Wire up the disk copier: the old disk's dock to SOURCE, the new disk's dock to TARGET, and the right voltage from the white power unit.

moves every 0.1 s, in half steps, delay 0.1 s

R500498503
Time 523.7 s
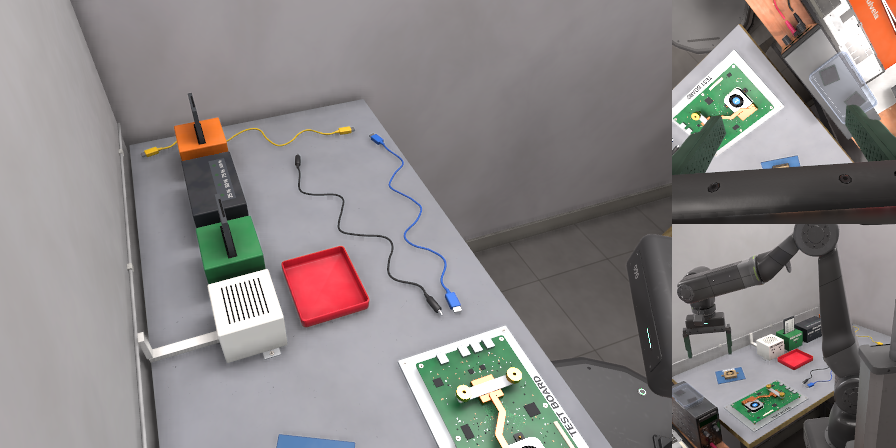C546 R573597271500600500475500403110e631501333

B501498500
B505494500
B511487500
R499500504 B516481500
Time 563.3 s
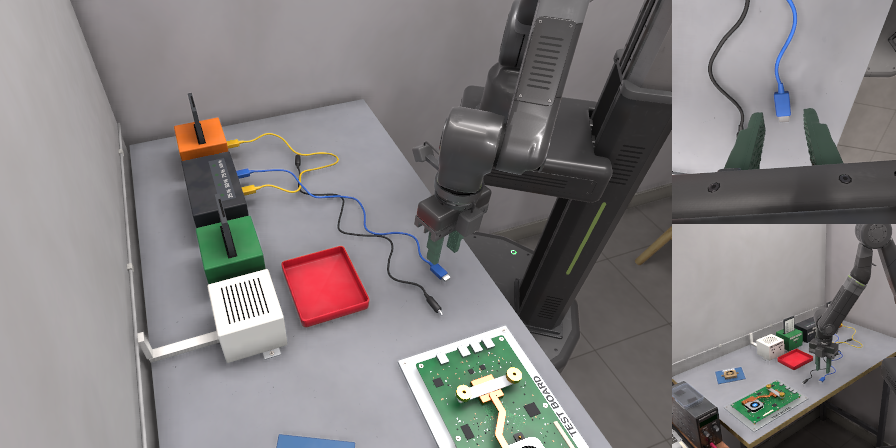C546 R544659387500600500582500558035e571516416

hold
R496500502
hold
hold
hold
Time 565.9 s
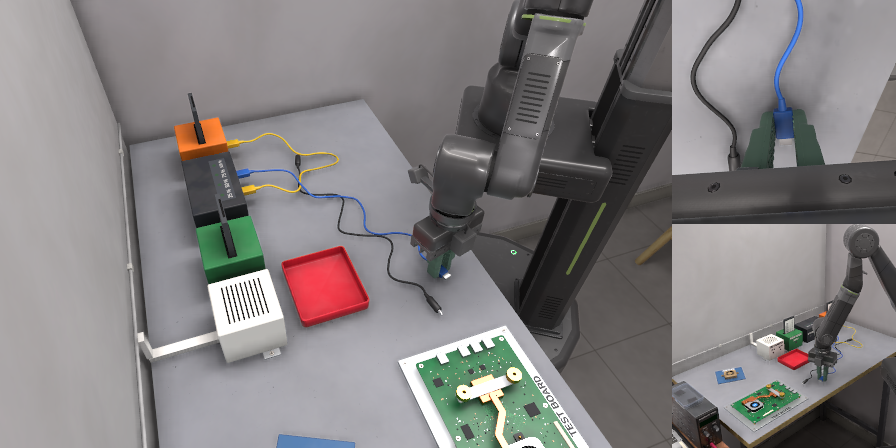C546 R544667387500600500582500558016e569522409

R489430503500518500500
R469430507500534500500
R448444512500550500500
R425470515501566499500
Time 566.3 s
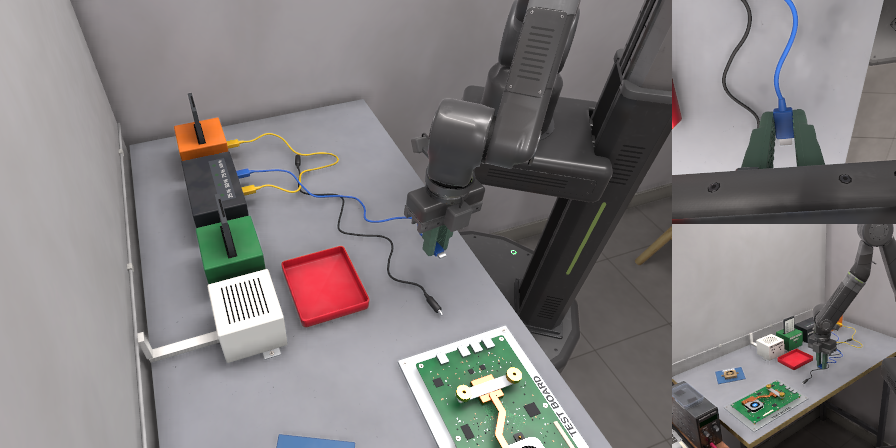C546 R537653388500600500594500535016e569514421

R407494517500578500500
R400506519500582500500
R399506520501584501500
R397506522501584501500
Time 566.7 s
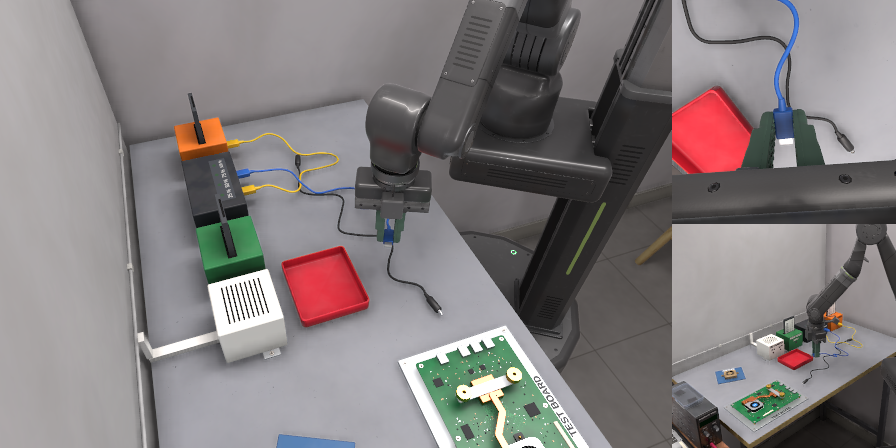C546 R516653392501600500596499474016e556517422

R399506520500584503500
R402506520500584500500
R404506517500580500500
R413512511500566503500
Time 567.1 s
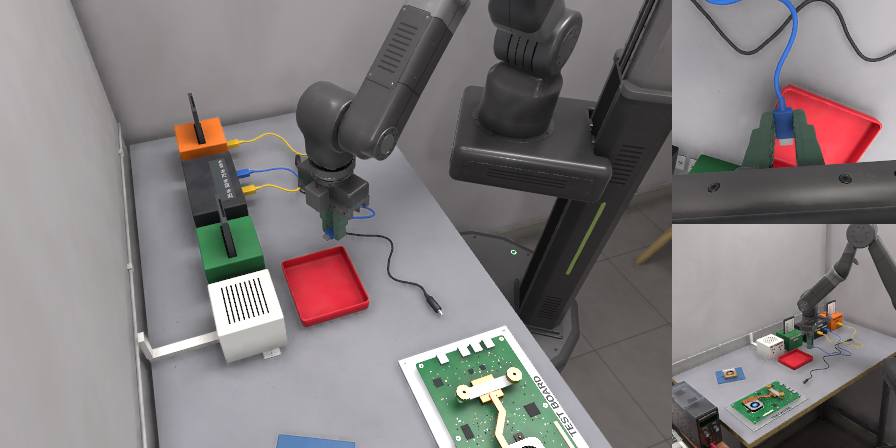C546 R493655396501600500562499421016e543523424

R425518504500550503500
R438524496500534500500
R447526492500522500500
R462522491499512501500
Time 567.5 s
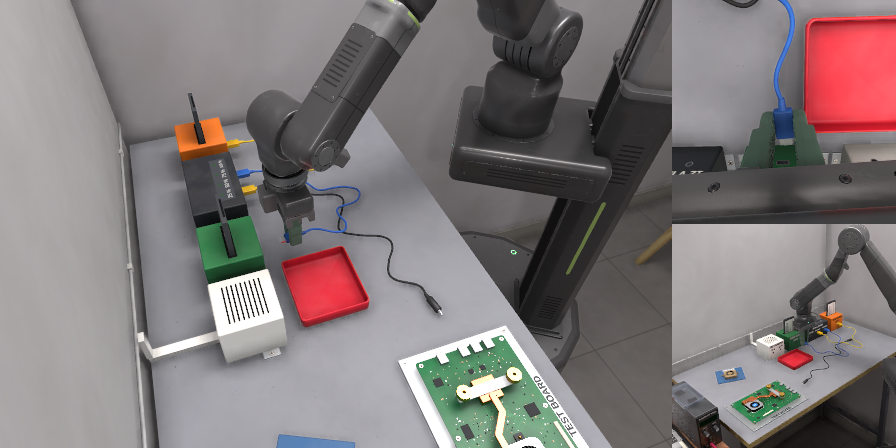C546 R478660395501600500536500407016e533531422

R476514494499506501500
R491506497
hold
R503498500
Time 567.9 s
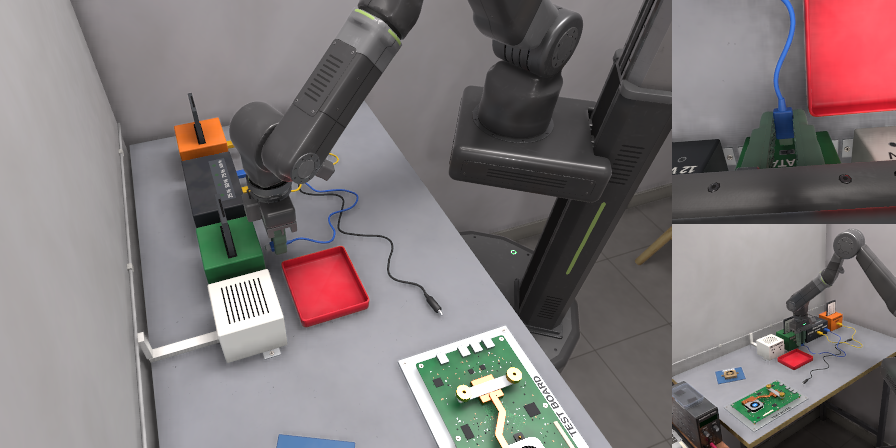C546 R475662394500600500534500406016e530534421

hold
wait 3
R504496501
hold
R503498500
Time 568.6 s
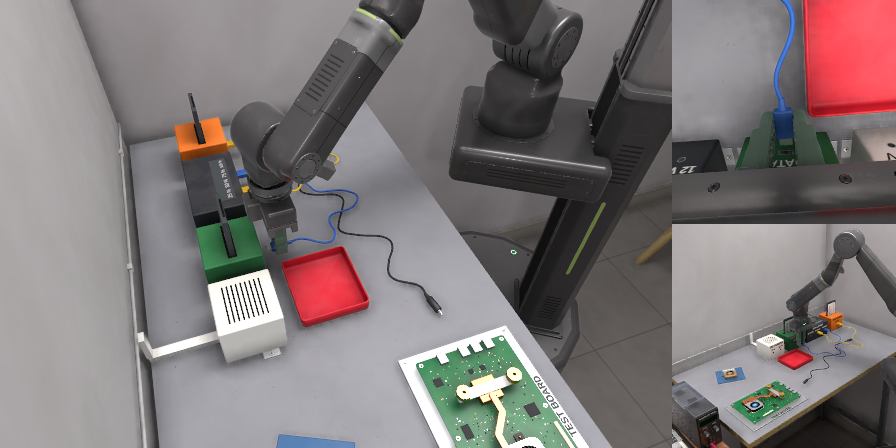C546 R475662394500600500534500406016e531534421

hold
hold
R496500502
R490502499501502501500
R486500498
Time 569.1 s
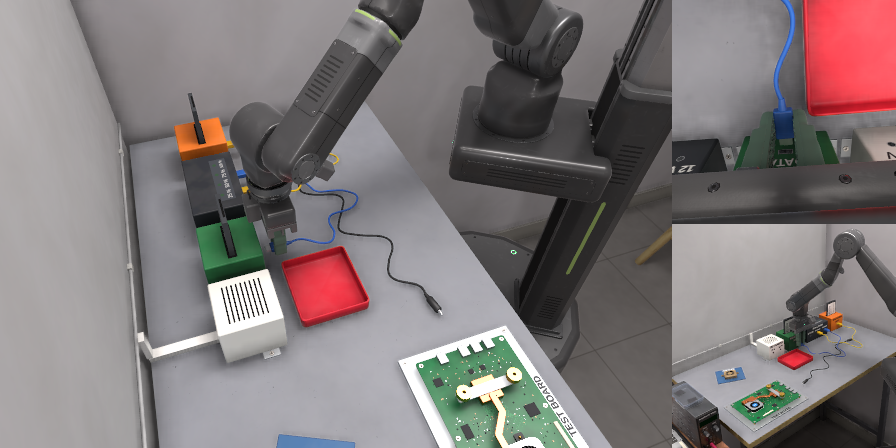C546 R474663394500600500533500406016e530535420

R484498496
R484498496
R484498496499500501500
R481498494
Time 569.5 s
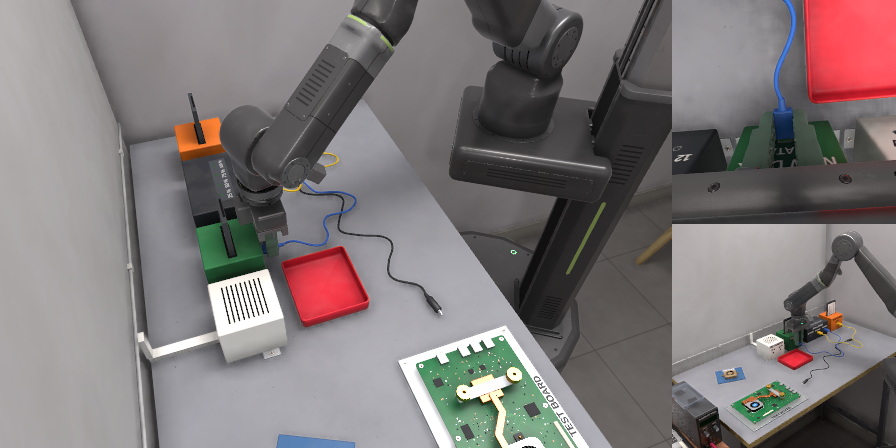C546 R471663393500600500533500406016e528537420

R480498492499500504500
R477498492497500506500
R473496491
R471496490496500507500
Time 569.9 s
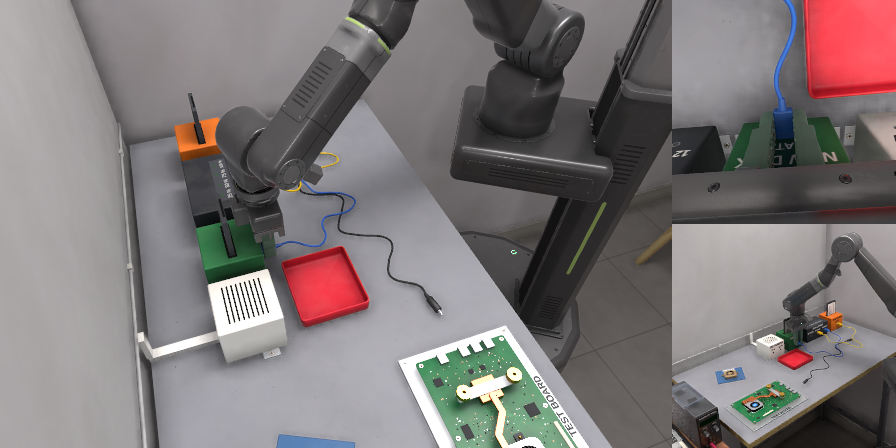C546 R470663393501600501533501406016e527538420

hold
hold
R481498494496500507500
R490498496497500506500
R499498499497500503500
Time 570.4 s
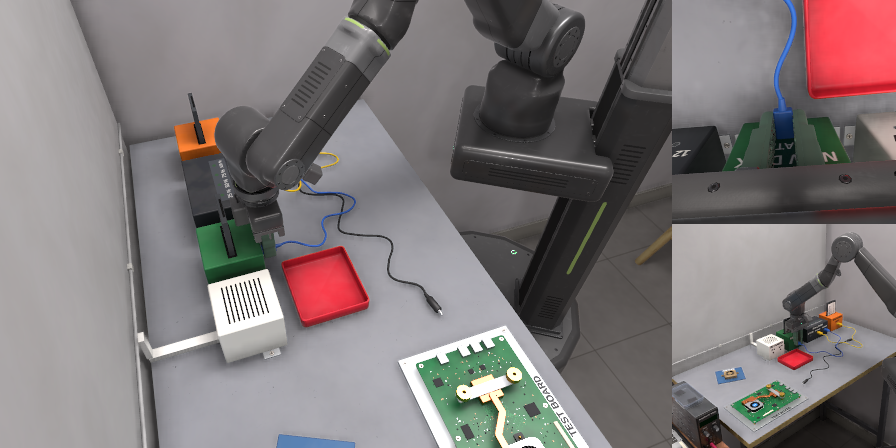C546 R470663393501600501533501406016e528537420

R506498503499500501500
R506498503
hold
R506498503
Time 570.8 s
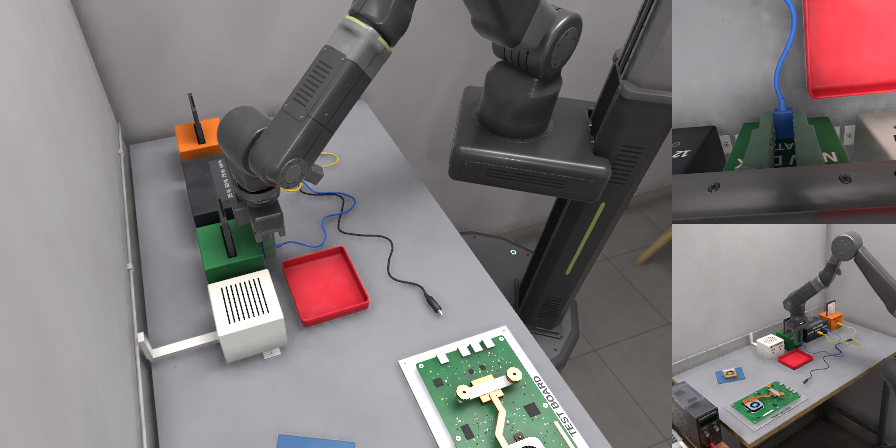C546 R470663393500600500533500406016e528536420

hold
R506498503
R501498501
R496498499500500497514
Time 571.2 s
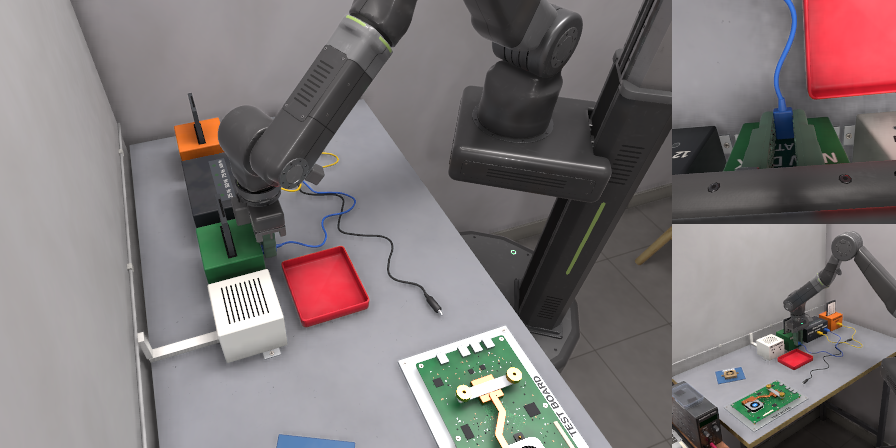C546 R470663393500600500533500406016e528536420

hold
hold
hold
hold
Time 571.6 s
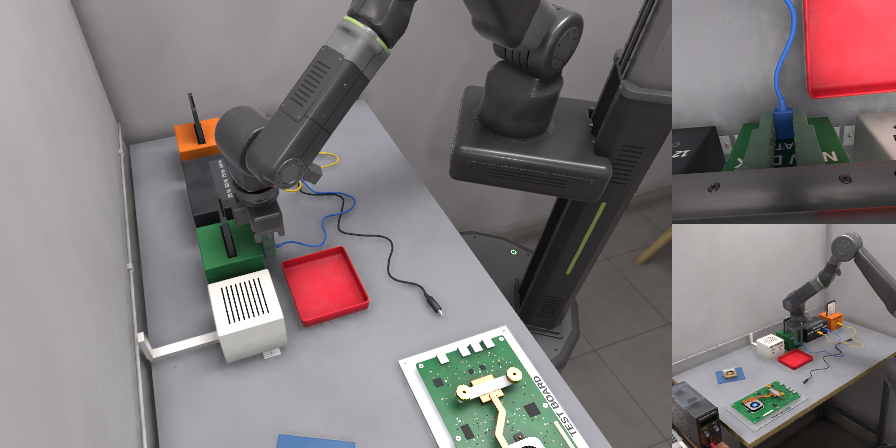C546 R470663392501600500533500406030e528537420

hold
R501496501
R506486503
R510472507
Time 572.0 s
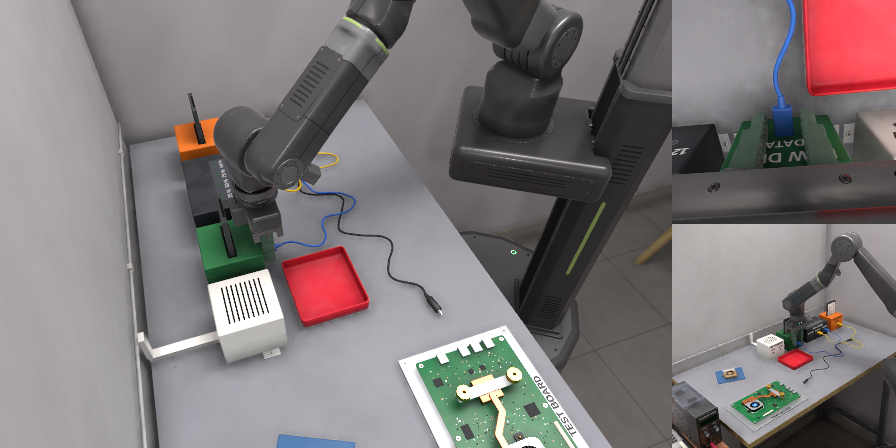C546 R470662392501600500533500406030e528537420

R519456515501506501500
R524448528501514501500
R520462549499532501500
R514486570500552500500
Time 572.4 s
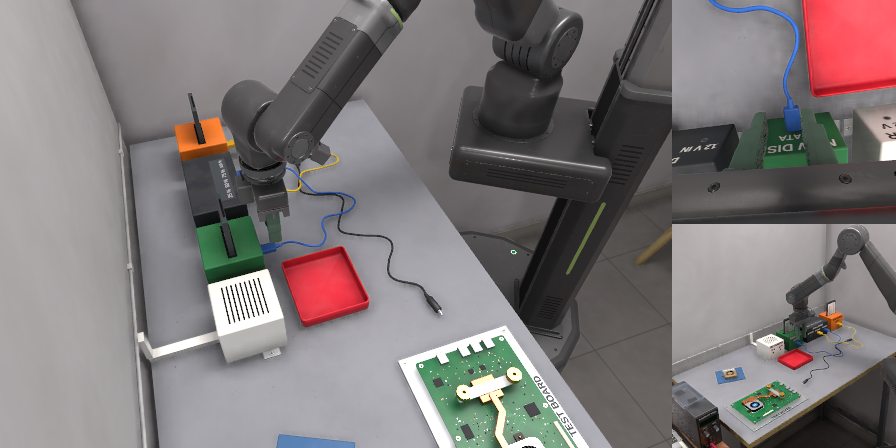C546 R474653399500600500520500402030e533528426

R510504589500568500500
R507508600500578500500
R509510607500582500500
R508510609500584500500
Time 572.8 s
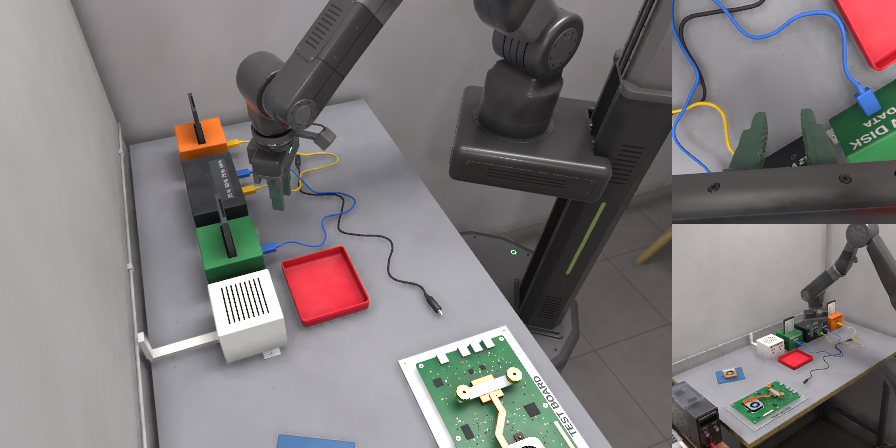C546 R476654420500600500464500407030e532524436

R509512610500584500500
R509510607501584501500
R508510606501584501500
R509510602500580500500
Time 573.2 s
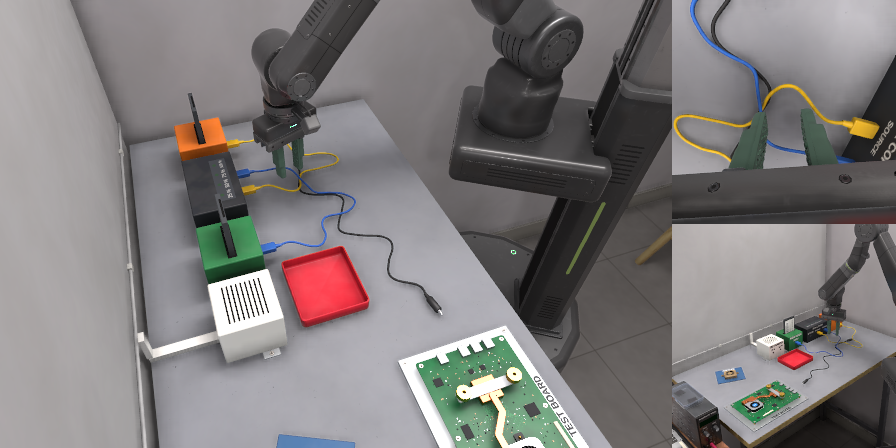C546 R477657441500600500419500441030e530522445

R508508587500568500500
R507506572501554501500
R506504549503538500500
R504502528501522499500
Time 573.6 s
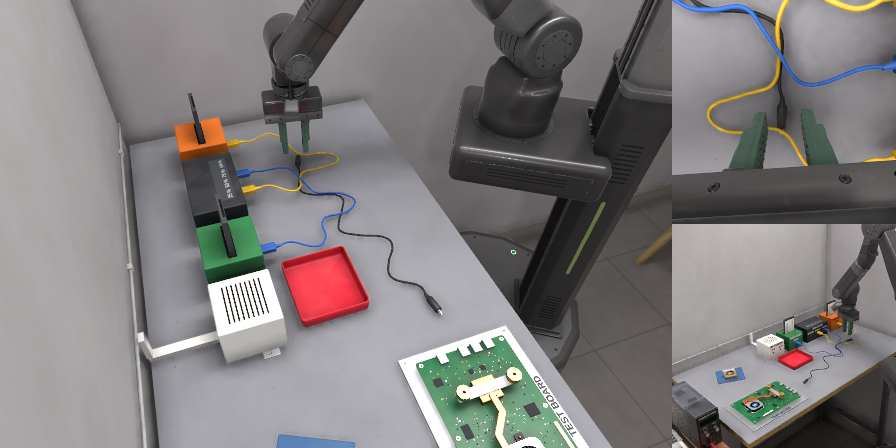C546 R478659460500600500401500488030e527521456

R502500513500510500500
R502498504
hold
hold
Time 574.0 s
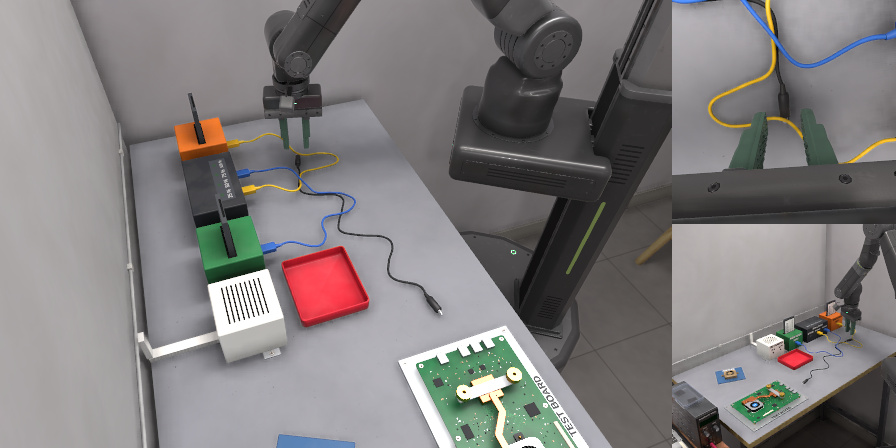C546 R479659461500600500400500493030e526521457

R501508501
R501518501
R503528500
R503534500501502501500
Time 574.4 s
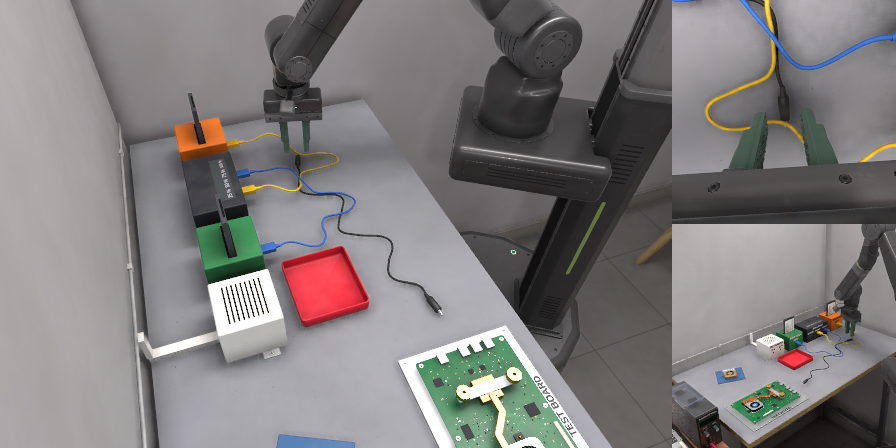C546 R478662461500600500400500493030e525522456

R501532501
R501526501
R501520501
R503514500
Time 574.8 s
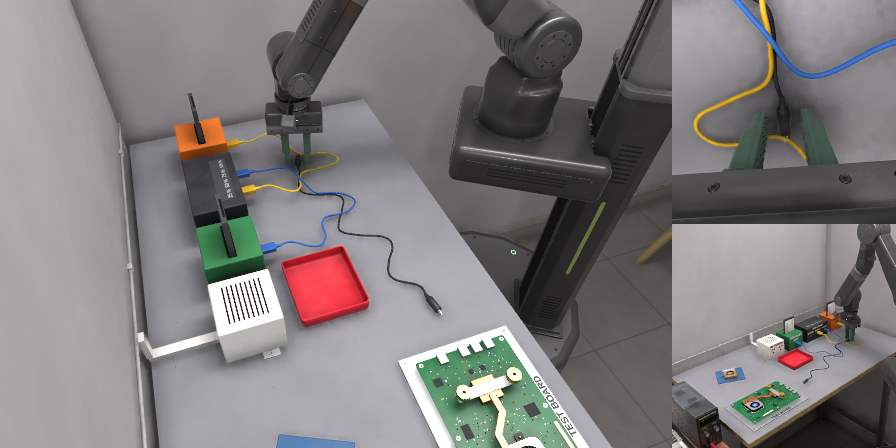C546 R478669461500600501400500494030e519528455

R503506500
hold
hold
R501500501500500500470
hold
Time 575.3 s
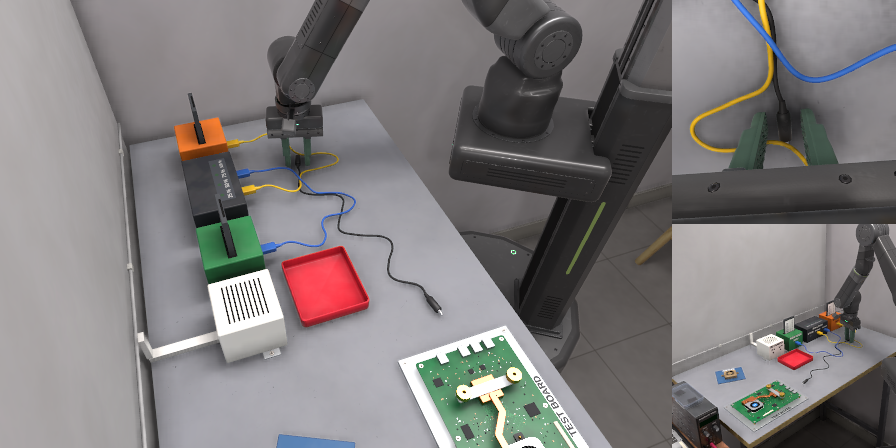C546 R479670461500600501400500494030e519528454

hold
hold
hold
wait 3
R503496491
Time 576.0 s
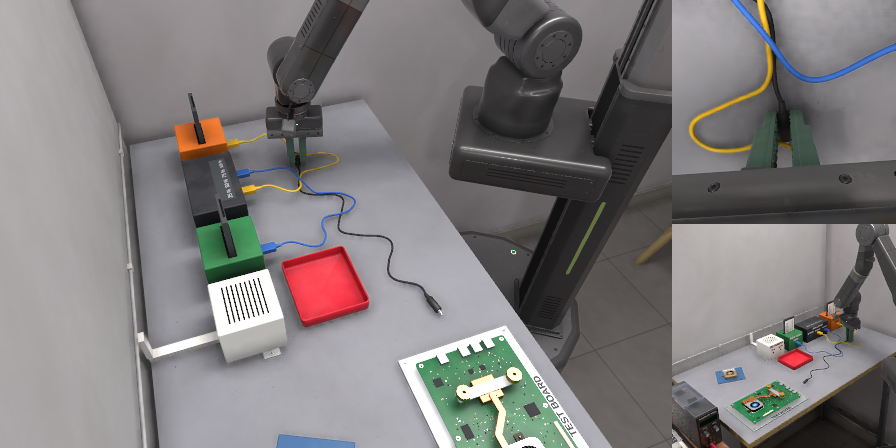C546 R478670461500600501400500494011e518528454

R504494479
R505490469499498501500
R505484466499492501500
R505468469500480500500
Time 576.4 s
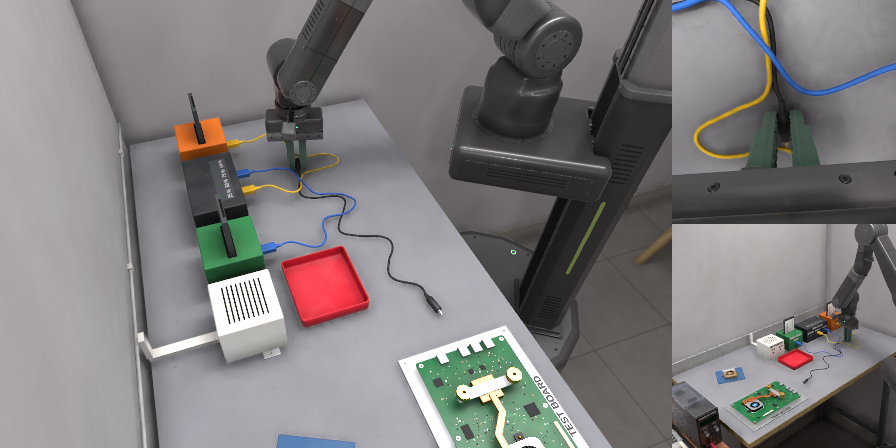C546 R479669456499600501400499492011e521527451

R503454467500464500500
R503448462499446499500
R501452455499430499500
R498470452500422500500
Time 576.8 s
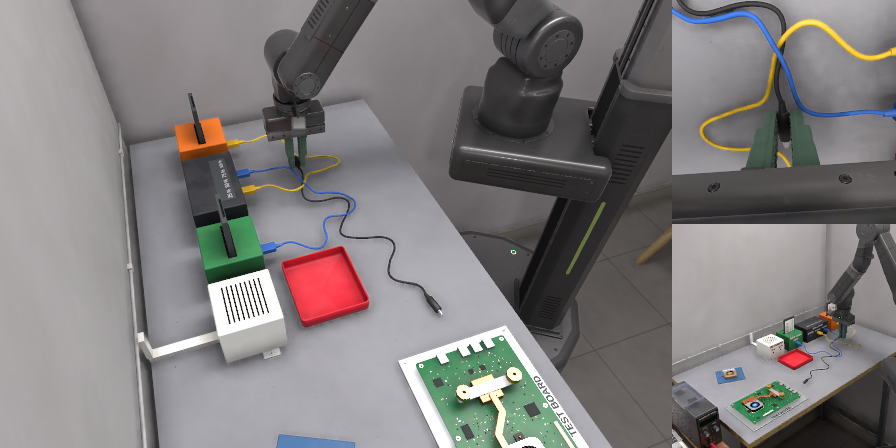C546 R479659448500600500408500460011e529521448

R497490451500420500500
R496498449500418500500
R494500451500418500500
R497500451500420500500
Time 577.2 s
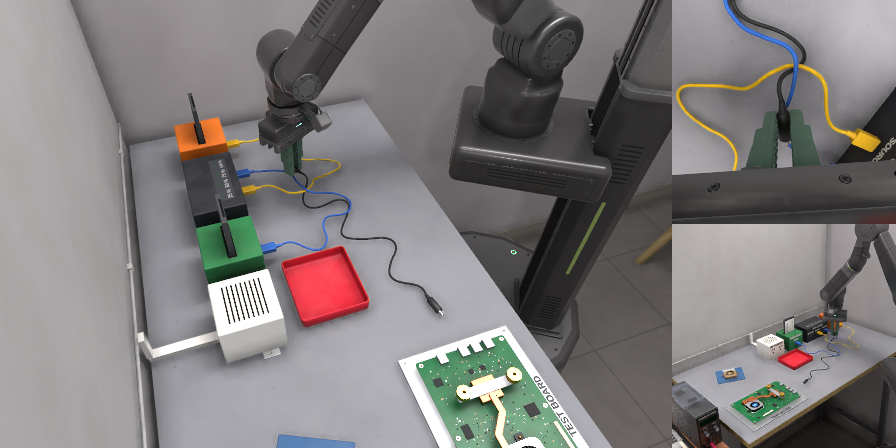C546 R478657436499600501449500414011e530522443

R497500451500420500500
R489504451499422501500
R477510454499428501500
R469516463500444500500
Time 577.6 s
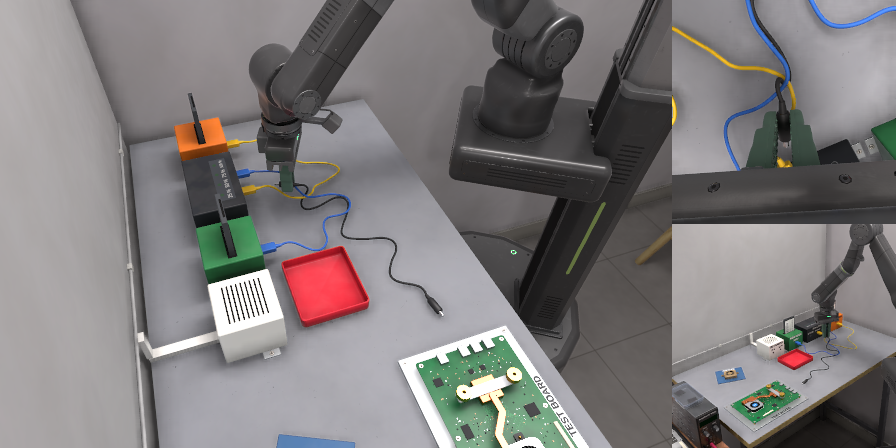C546 R475658425499600500507500400011e529526437

R462520473500462500500
R467518483500478500500
R478512491499490501500
R490502496499496501500
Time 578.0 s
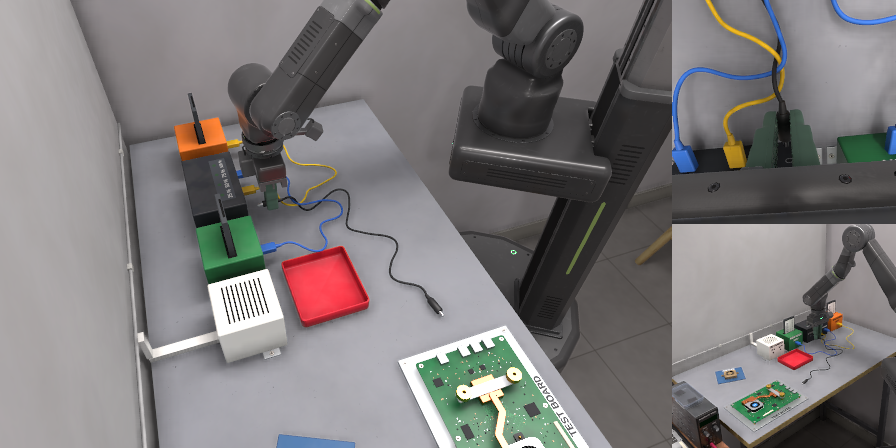C546 R468662420499600500533501405011e524531434

hold
R501498501
hold
hold
R497500500
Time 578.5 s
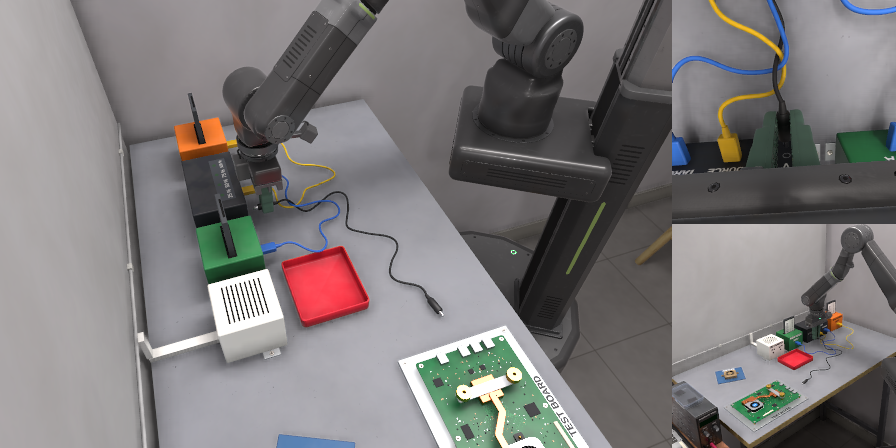C546 R467663419499600500534500406011e524532434

R491500497
R487500496
R484498496
R484498496
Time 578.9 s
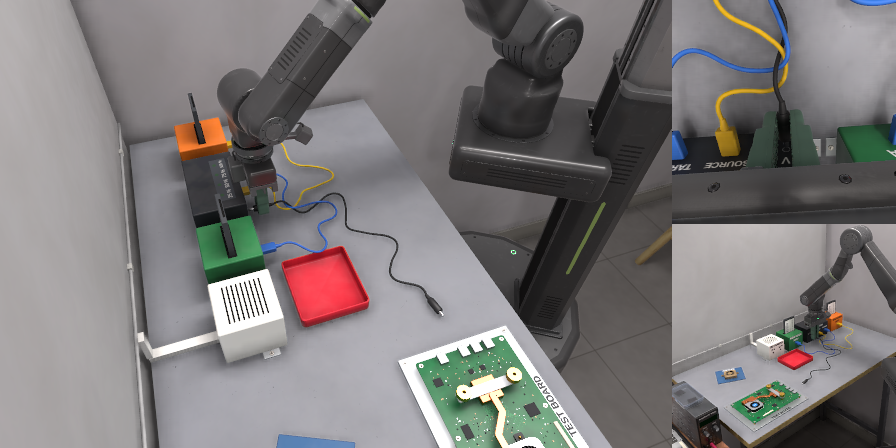C546 R464663419499600500534500406011e523533433

R484498493499500501500
R481498494
R481498494499500504500
R477498492497500506500
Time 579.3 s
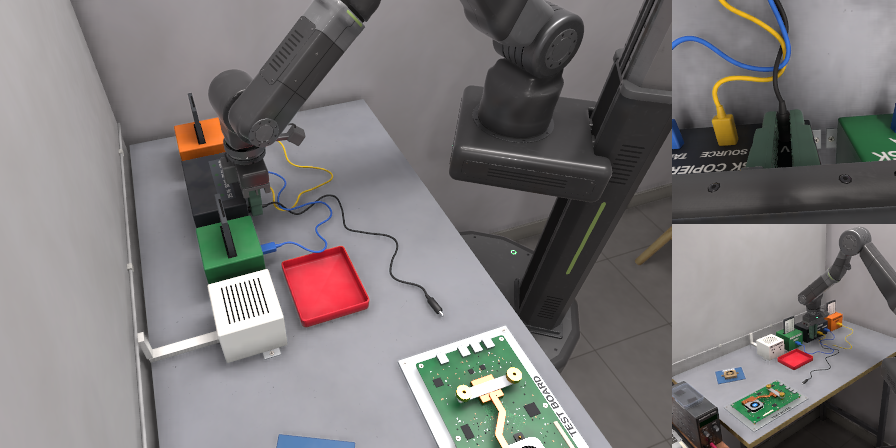C546 R462663418499600500534500406011e521535433

R473496491
hold
R473496491497500509500
hold
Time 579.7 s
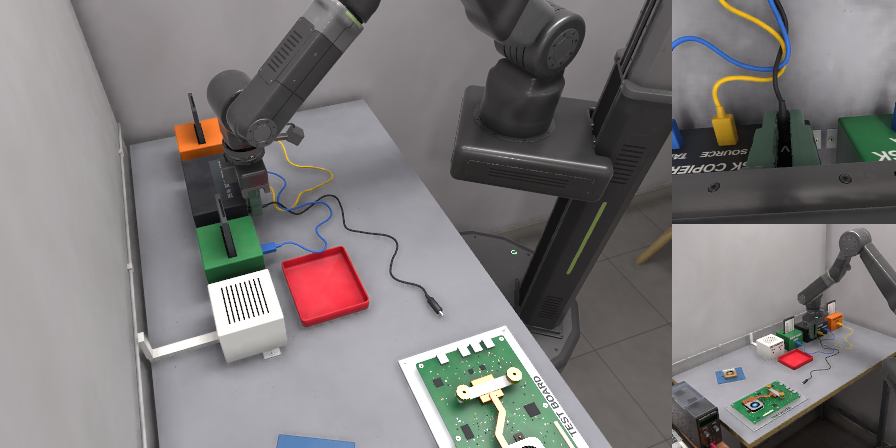C546 R462663418500600500534500406011e521535433

hold
R481496494
R490498496497500506500
R500498500
R506498503499500501500
